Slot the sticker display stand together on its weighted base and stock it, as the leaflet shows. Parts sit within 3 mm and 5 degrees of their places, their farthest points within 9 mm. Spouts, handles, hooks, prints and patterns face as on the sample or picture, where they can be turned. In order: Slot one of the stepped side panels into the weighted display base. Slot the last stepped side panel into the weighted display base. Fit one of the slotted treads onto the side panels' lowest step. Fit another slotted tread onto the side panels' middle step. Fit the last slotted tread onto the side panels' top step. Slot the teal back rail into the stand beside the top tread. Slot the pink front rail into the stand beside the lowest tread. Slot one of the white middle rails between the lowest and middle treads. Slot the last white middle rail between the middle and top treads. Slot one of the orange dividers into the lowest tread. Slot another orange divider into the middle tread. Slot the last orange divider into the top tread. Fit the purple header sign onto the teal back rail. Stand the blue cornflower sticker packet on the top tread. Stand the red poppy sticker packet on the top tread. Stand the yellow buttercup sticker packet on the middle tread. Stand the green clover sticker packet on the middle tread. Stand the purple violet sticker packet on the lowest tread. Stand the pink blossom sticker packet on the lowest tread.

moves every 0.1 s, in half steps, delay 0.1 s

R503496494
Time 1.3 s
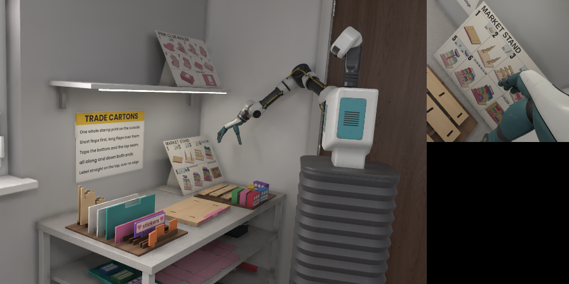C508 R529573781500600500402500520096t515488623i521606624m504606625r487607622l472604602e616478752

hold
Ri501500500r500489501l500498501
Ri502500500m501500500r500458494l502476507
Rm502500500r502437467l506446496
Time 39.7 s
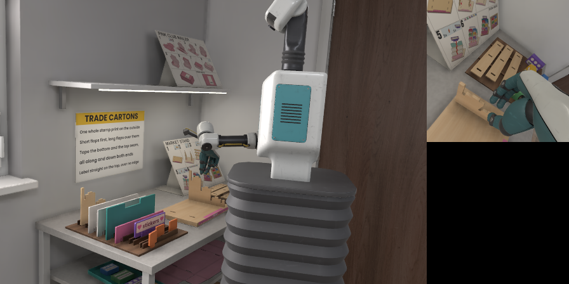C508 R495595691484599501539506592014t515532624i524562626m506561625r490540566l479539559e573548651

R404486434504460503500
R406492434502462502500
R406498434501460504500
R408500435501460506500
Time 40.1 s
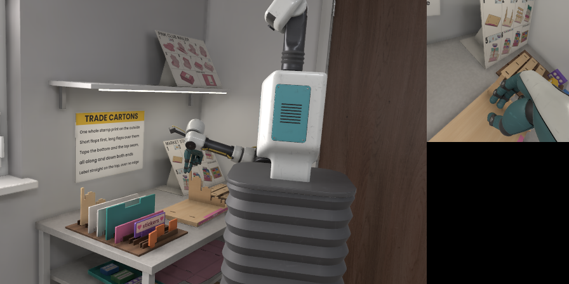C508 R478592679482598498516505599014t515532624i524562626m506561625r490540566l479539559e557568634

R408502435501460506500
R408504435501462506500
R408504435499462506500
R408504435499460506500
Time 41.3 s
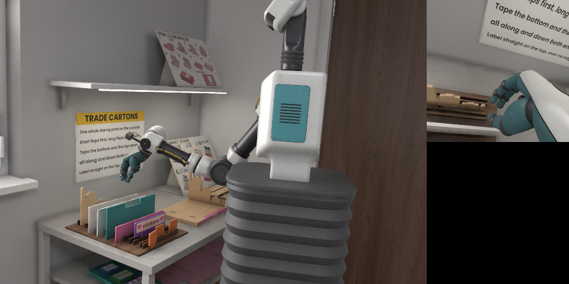C508 R418596636481596479433503574014t515532624i524562626m506561625r490540566l479539559e515572599

R417512440499464506500
R432528451499470504500
R455540468499480504500
R480540484
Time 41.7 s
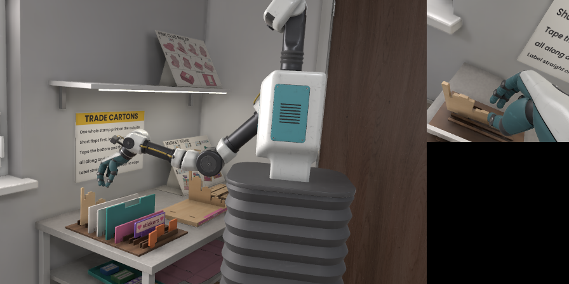C508 R400600624484595474416501555014t515532624i524562626m506561625r490540566l479539559e503563595

R497530495500498502500
hold
hold
hold
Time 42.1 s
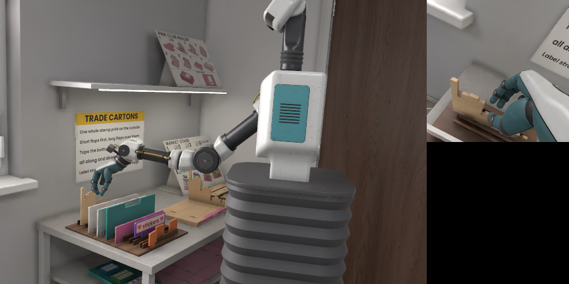C508 R397606622484595474414500551014t515532624i524562626m506561625r490540566l479539559e502562594

hold
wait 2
R505498497
hold
R505496497
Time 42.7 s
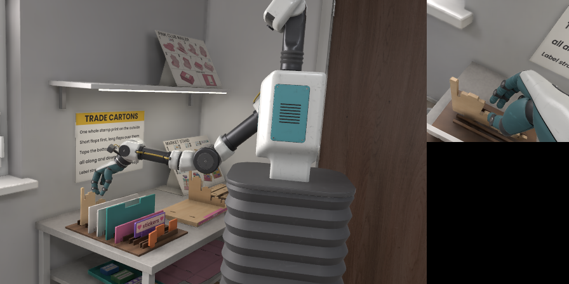C508 R398607622484595474414500551014t515532624i524562626m506561625r490540566l479539559e502562594

hold
hold
R500512500
R500528502
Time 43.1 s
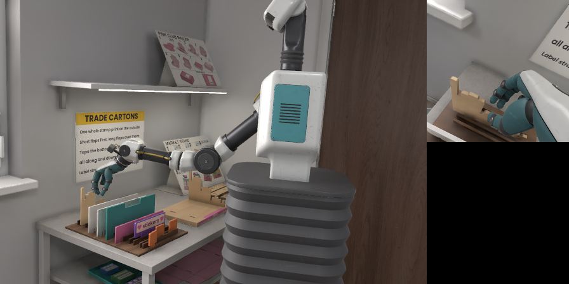C508 R398607622484595474414500551014t515532624i524562626m506561625r490540566l479539559e502562594

R502540502502502498500
R502542500
R501536496500500500500
R503524496
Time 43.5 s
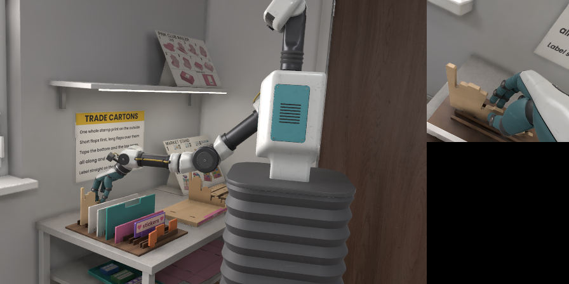C508 R398616623485595474414500552014t515532624i524562626m506561625r490540566l479539559e501561594

R502510498
hold
hold
Rt500505500i500494500m500495500
hold
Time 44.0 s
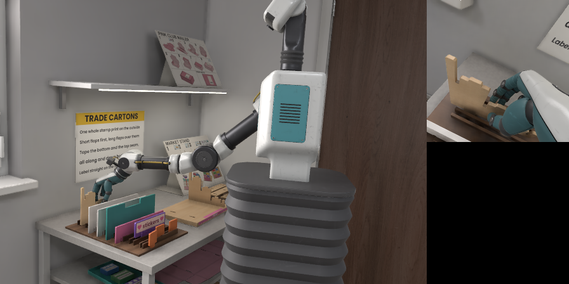C508 R397618622484595474414500551014t515532624i524562626m506561625r490540566l479539559e501560595

Ri500494500m500494500
Rt500504500i500494500m500494500
Rt500499500i500494500m500494500
Rt500506498i499497498m500498498r500500499
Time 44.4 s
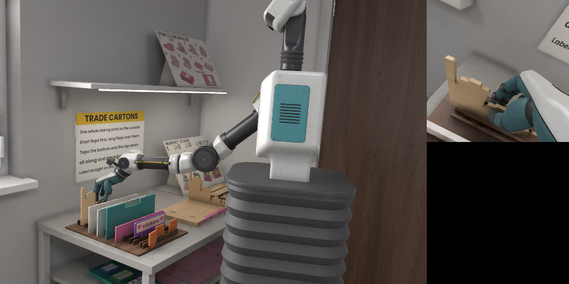C508 R397618622484595474414500551004t515536625i524555626m506555626r490540566l479539559e501560595

Rt501514495i498496497m500497497r500500497l500500498
Rt502520493i498495497m499495496
Rt502517494i498493497m499493496r500500497l501500497
Ri498491497m499492496r500500497
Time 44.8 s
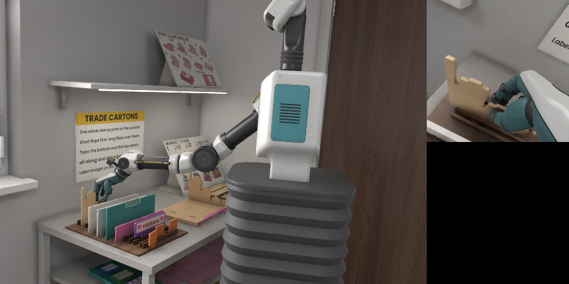C508 R397618622485595474414500551001t515538624i524554625m506555625r490540564l479539558e501560595

Rr500500497l501501498
Rr500500497l500500498
hold
Rr500500497l500500498
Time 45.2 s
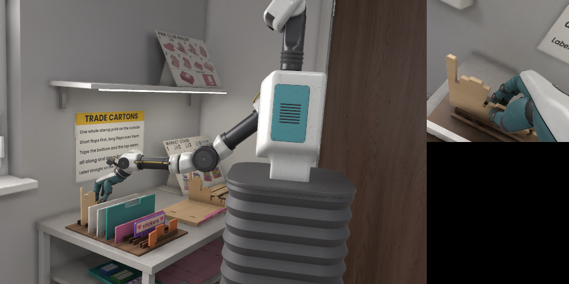C508 R397618622484595474414500551001t515538624i524554626m506554625r490540560l479540554e501561595

hold
Rr500501498l500501498
R502494498
R502488498
R502480498r499501499l500501499
R500468498
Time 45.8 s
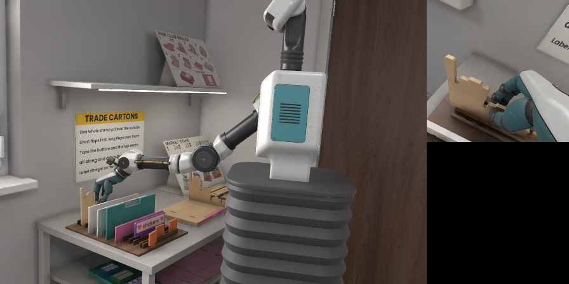C508 R398618622485595474414500551001t515538624i524554626m506554625r491541557l479541552e501561595

R501462496
R501462496r500502499
R503468496
hold
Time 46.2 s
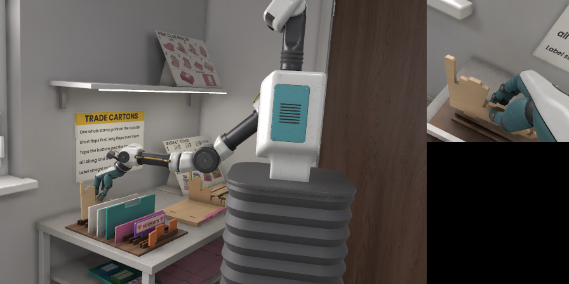C508 R397612622484595474414500552001t515538624i524554626m506554625r490542556l478542551e501561594

R502490498
hold
hold
R500480498
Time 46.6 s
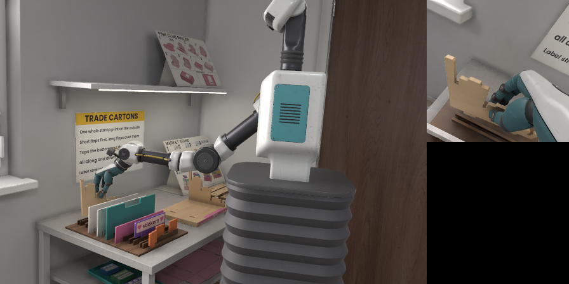C508 R398610622484595474414500551001t515538624i524554626m506554625r490543556l478542551e502562594

R500460498
R500440498
R505428497500502500500
R514422501502508500500
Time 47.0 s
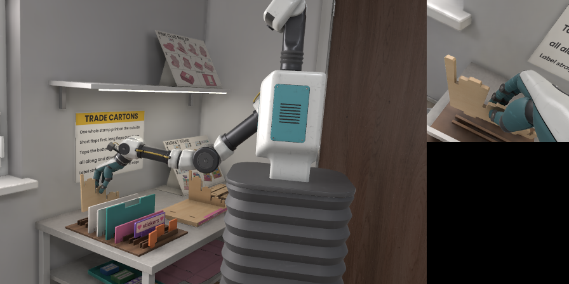C508 R397603622484595474414500551001t515538624i524554626m506554625r490543556l478542551e501561594

R528424505502514502500
R547440510504524503500
R562458515506532503500
R569476514506536503500
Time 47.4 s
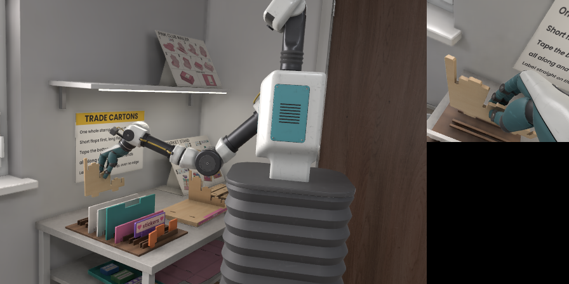C508 R402589624480595477420498560001t515538624i524554626m506554625r490543556l478542551e505565593

R570486517505538505500
R568492516505538505500
R568494516506538503500
R568494516508538503500
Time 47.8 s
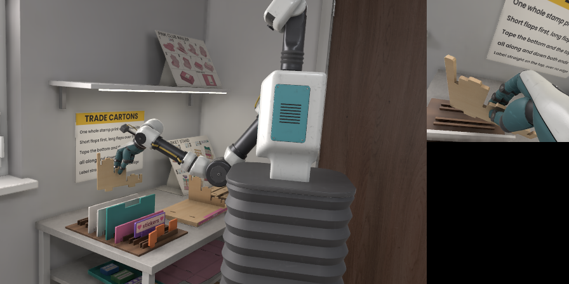C508 R416585628472595487439493579001t515538624i524554626m506554625r490543556l478542551e514573589

R568492518508538503500
R568492516506538503500
R568494516506540503500i497490496m500493497
R566498516508540503500
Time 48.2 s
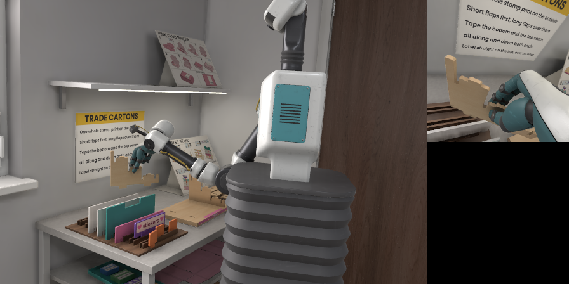C508 R430584633468595500463488592001t515538624i524554626m506554625r490543556l478542551e522578585

R566500518508538503500
R566504518508538503500
R566508516508538501500
R566512516506538501500
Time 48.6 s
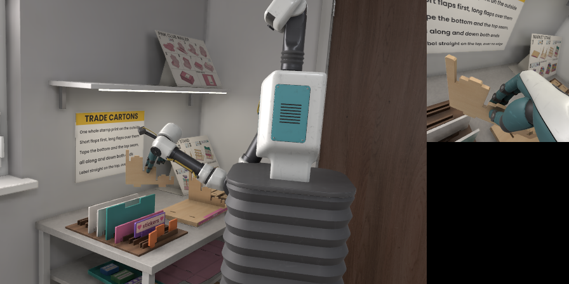C508 R442585637467594512487483598001t515538624i523554626m507554625r490543556l478542551e529581582

R564514516506538501500
R564520518508538499500
R564526518509538497500
R564530518506538499500
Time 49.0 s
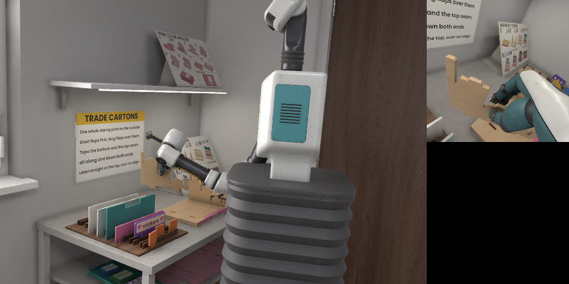C508 R458589642471592527518478596001t515538624i523554626m507554625r490543556l478542551e536583582

R560534517506536499500
R554548516506532499500
R545558512504526499500
R529566507504518499500
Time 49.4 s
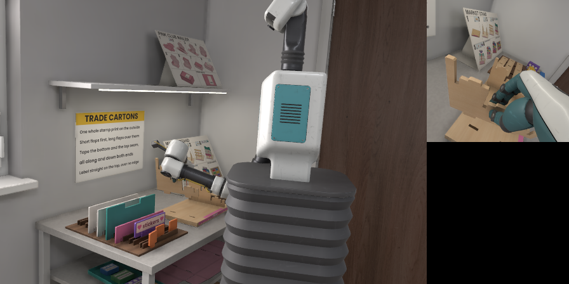C508 R469595646479591536539474588001t515538624i523554626m507554625r490543556l478542551e542585584

R514564502502510498500
R504556499
R500540498
R499520496
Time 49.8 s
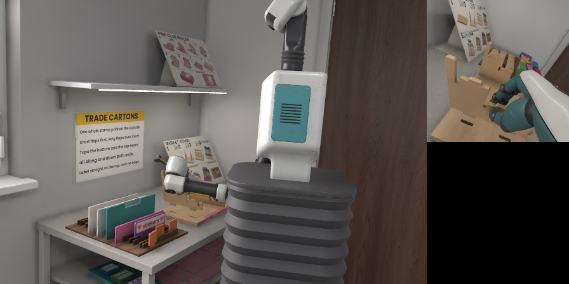C508 R475610649484590540549472582001t515538624i523554626m507554625r490543556l478542551e545586584

hold
R500496498
hold
hold
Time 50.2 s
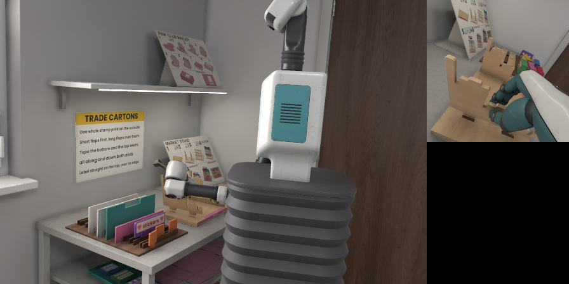C508 R474613648484590540549472583001t515538624i523554626m507554625r490543556l478542551e546586584

hold
R498496498
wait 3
R499504496502502500500
R497510495502502498500
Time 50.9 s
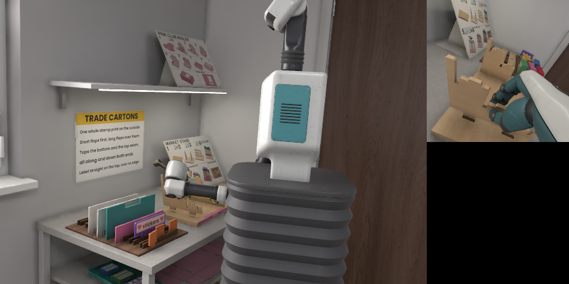C508 R474613648484590540549472583001t515538624i523554626m507554625r490543556l478542551e545586584

R497510495
R498506498
R499502496
R499500494
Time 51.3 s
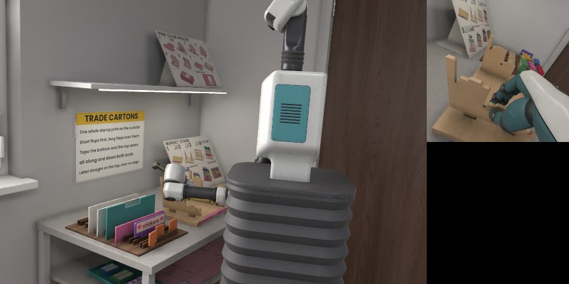C508 R474616648485590541549471582001t515538624i523554626m507554625r490543556l478542551e545585584

R497498491
hold
R502498502491500504500
R506498511482500511500
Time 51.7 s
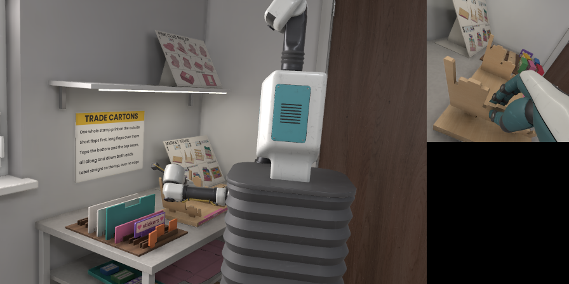C508 R473616647485590541549471582001t515538624i523554626m507554625r490543556l478542551e544585583

R511498516479500513500i499491496m499492496
R511500516480500511500
R509502516482500509500
R508504514486500508500
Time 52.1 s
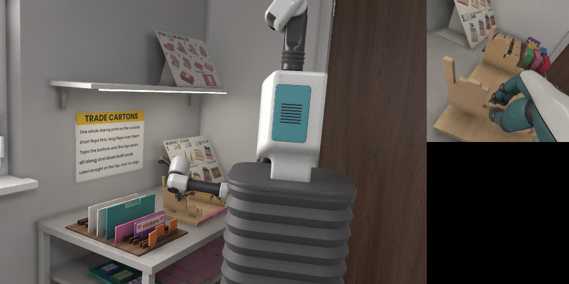C508 R475616650477594527551488585001t515538624i524554625m506554625r490543556l478542551e547586588

R505506507491500504500
hold
R498504498
hold
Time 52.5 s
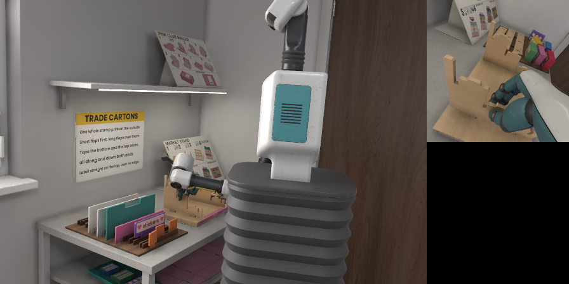C508 R476616651474594522551494586001t515538624i525554625m506554625r490543556l478542551e550586592

hold
R498498498
R498490498
R498486498
R498482498
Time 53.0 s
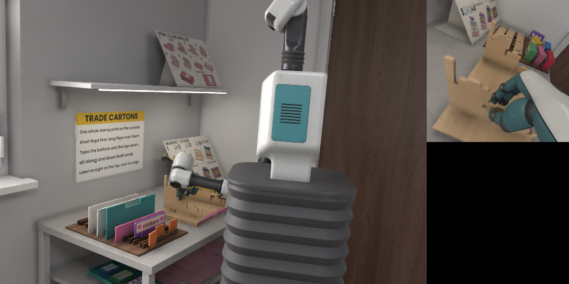C508 R476616651475594522551494586001t515538624i525554625m506554625r490543556l478542551e550586592

R499488494507500497500
R497494491513500494500
R493500484518500491500
R491500482523500488500
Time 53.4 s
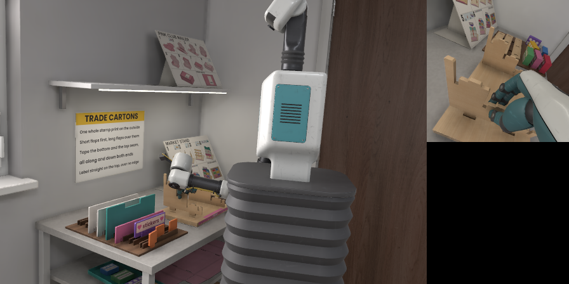C508 R475614651477593527551487585001t515538624i525554625m506554625r490543556l478542551e548586591

R493500482520500489500
R494498487516500493500
R497496493509500496500
hold
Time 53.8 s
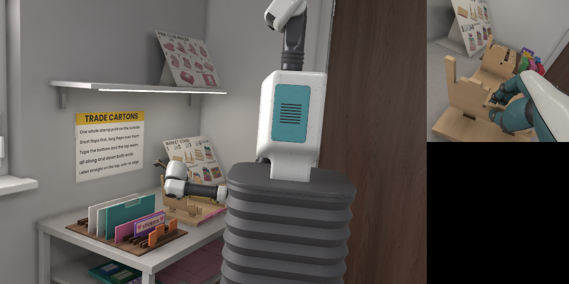C508 R474614648484591539550473582001t515538624i525554625m506554625r490543556l478542551e546586585

hold
R500498498
hold
R500502498498502500500
R500504498496502499500
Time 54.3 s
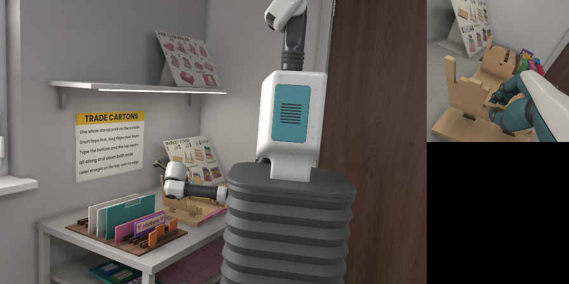C508 R474615648484590540550472582001t515538624i525554625m506554625r490543556l478542551e545586584

R500504498
R500502498
R501502496
R499500494
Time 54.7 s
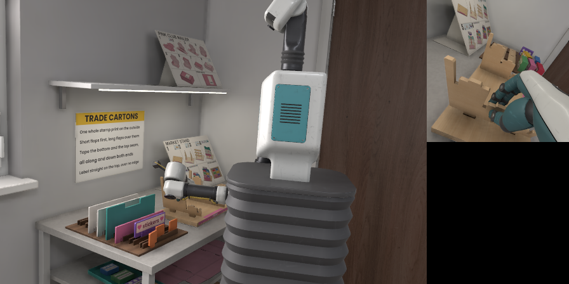C508 R474616648485591538550474582001t515538624i525554625m506554625r490543556l478542551e545585585

R497500491
R497498491
R502498500491502504500
R506498509482502509500
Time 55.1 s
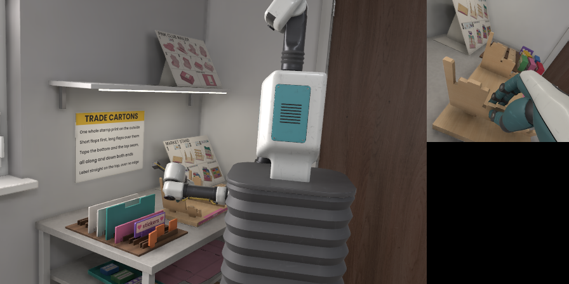C508 R474616647485591538550474582001t515538624i525554625m506554625r490543556l478542551e544585584

R509498516479500513500
R511500518479500513500
R511502516482500509500
R510504514486500508500
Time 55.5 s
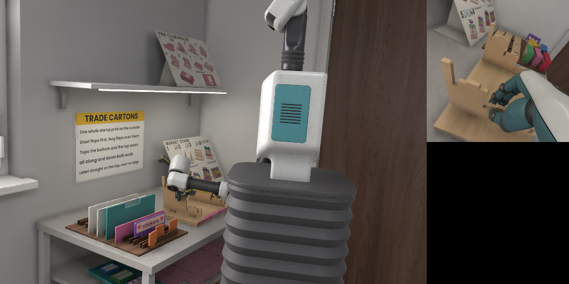C508 R475616650477594524552491585001t515538624i524553625m506554625r490543556l478542551e547586589

R507506507491500504500
Rt502516494i497492497m499493497
hold
hold
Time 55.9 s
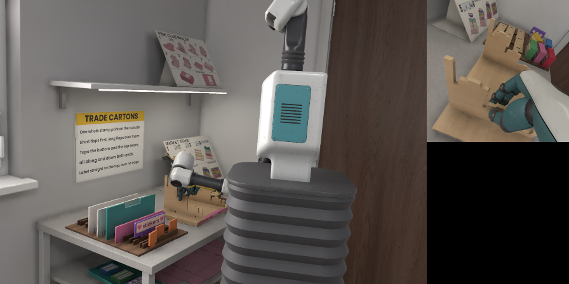C508 R476616652474595519552497585001t515538624i524554625m506554625r490543556l478542551e550585594

R500504498498500502500t503524490i497487495m500489495
R502506500497498504500t505530485i496484492m499486492
R504512501499498504500t505531484i496483492
R502520498501500504500i498482492m500485493
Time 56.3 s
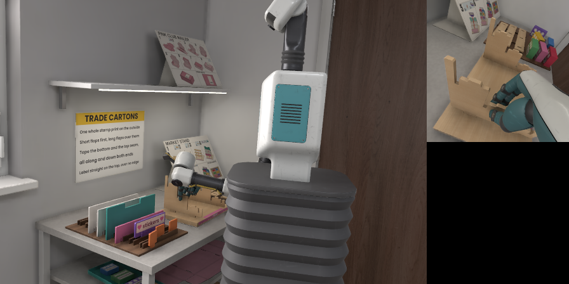C508 R476617652472594518551499586000t514539624i519554625m502554625r490543556l478542551e551585594

R505526495i502482492m504487494
R505530493500502500500t506531485i502483493m504485493
R503534494
R503534494498500500500
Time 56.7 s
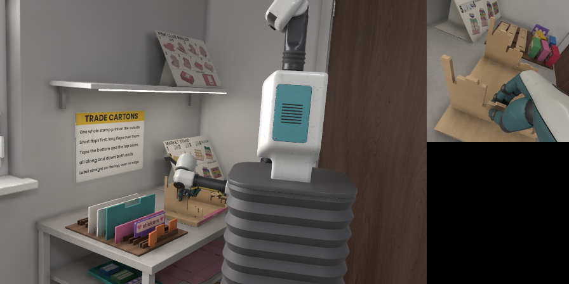C508 R476618652469593520552498586000t517540623i523554626m507554625r490543556l478542551e552586594

R501530496498500500500
R498530498
R499528496
R499524496
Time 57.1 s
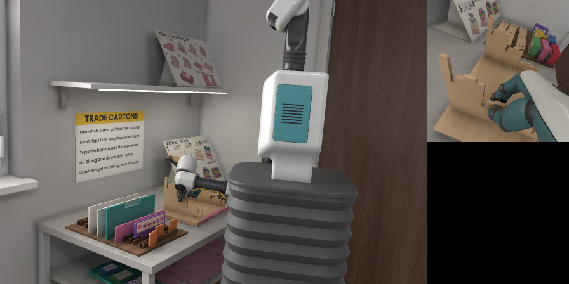C508 R477619652468593521552498585000t519539623i525554626m509554625r490543556l478542551e553586594

R499514496495500493500
R496502497494500491500
R496500497
hold
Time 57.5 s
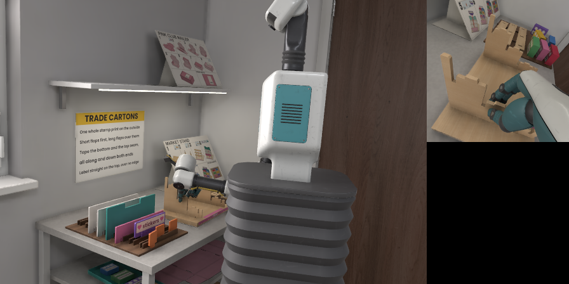C508 R477619652471594519552499586000t518539624i525554626m509554625r490543556l478542551e552586594

hold
R499504494506500501500
R502506490510498502500
R502510490509498504500
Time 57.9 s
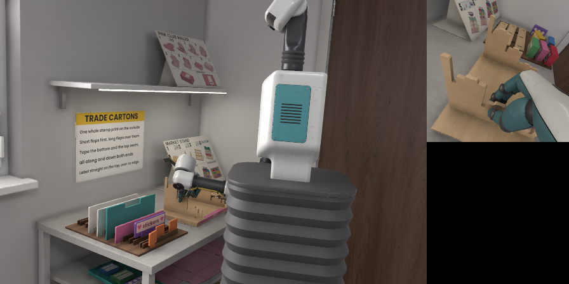C508 R477619652471593521552497585000t518539624i525554626m509554626r490543556l478542551e552586594

R501514494
R503516494502500502500
R503520496
R503524494500500500500
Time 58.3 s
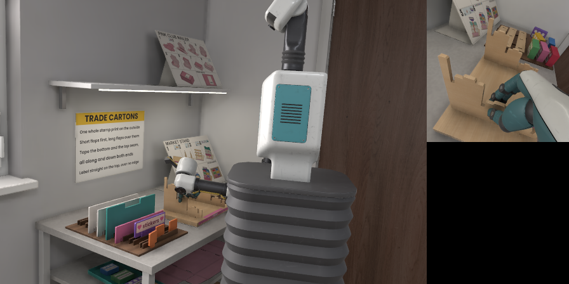C508 R477619652468592525551495586000t519539624i525554626m509554625r490543556l478542551e554586592

R503528494
R503528496
R500528498
R501528496
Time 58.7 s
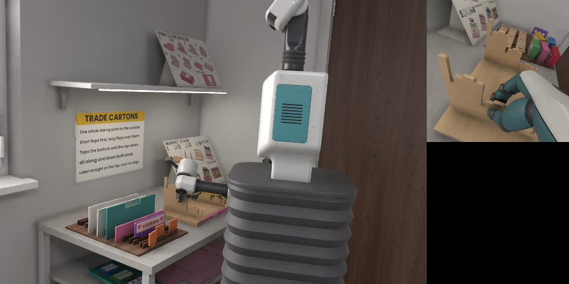C508 R477619652467591526551494586000t519539624i525554626m509554625r490543556l478542551e554586591

R503526494
R501516496495500495500
R501504496494500491500
R499502496
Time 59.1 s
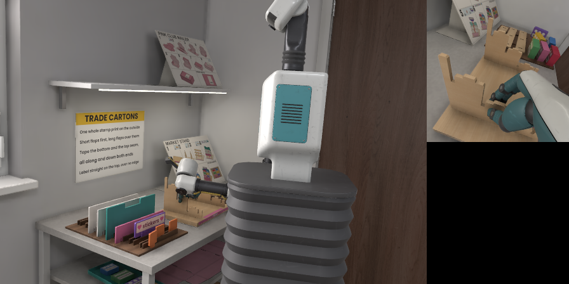C508 R477619652468592524551495586000t519539624i525554626m509554625r490543556l478542551e554586592

hold
hold
R501504496502500500500
R501506496504500501500
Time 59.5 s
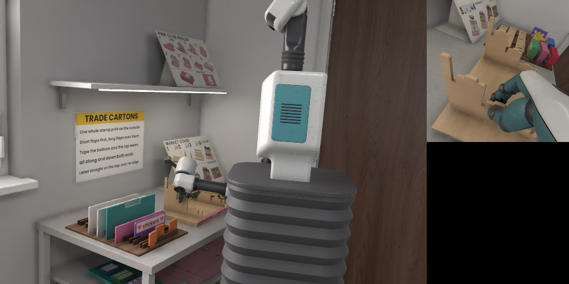C508 R477619651470593523551495586000t519539624i525554626m509554626r490543556l478542551e553586592

R503508496504500503500
R503512496
R501514496502500502500
R501518496
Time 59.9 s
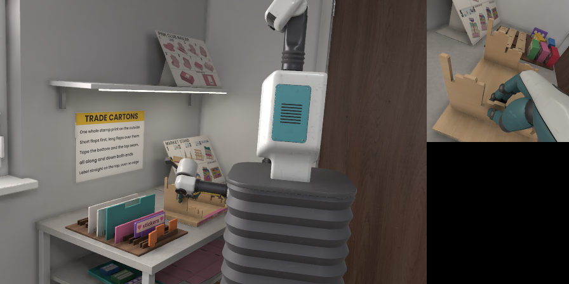C508 R477619651468591526551494586000t519539624i525554626m509554626r490543556l478542551e554586591

R503522496500500502500
R503526496
R501526496
R498526498
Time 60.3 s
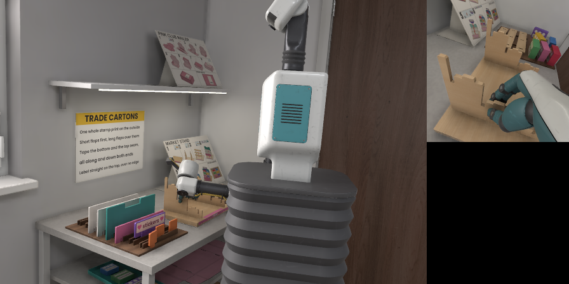C508 R477620651466590527551494586000t519539624i525554626m509554625r490543556l478542551e556586591

R501526496
R503524496
R501514496495500493500
R500502498494500491500
R498500498
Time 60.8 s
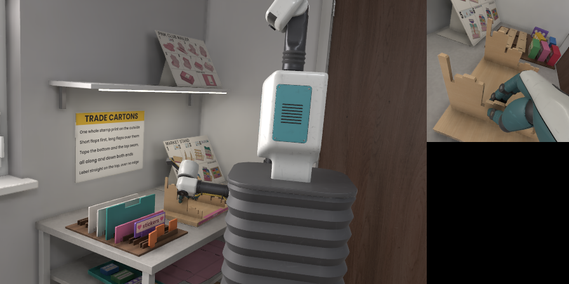C508 R477620651467590526551494586000t519539624i525554626m509554625r490543556l478542551e555586591

R499502496499500496500
hold
hold
R499502496
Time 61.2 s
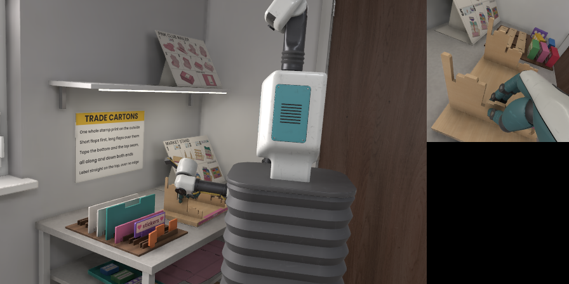C508 R477619651469592525551494586000t519539624i525554626m509554626r490543556l478542551e554586591

R499502496
hold
R499502496t501524490i496487495m496487493
Rt500508497i498496498m498496498
